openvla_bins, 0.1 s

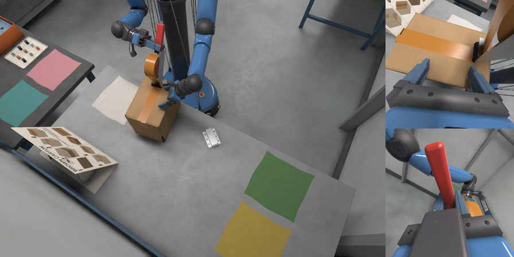R -154 -380 1139, 90 43 -11, -29 37 -88, 26. L -142 -155 1209, -66 17 73, 23 -88 41, 94. Base. Camera 1239, -5 -43 -90

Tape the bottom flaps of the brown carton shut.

128 128 128 128 128 128 1 127 130 127 128 128 128 254 126 129 128
